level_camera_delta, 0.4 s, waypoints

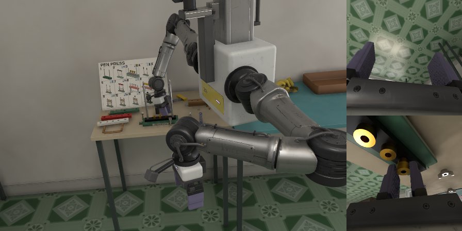R -104 809 1663, 23 97 -13, 47 0 88, 21. L -5 579 701, 0 100 0, -30 0 95, 94. Base. Camera 1628, -4 45 89, 100 8 0

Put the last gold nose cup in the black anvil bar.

R500509500500500500479 B500500500
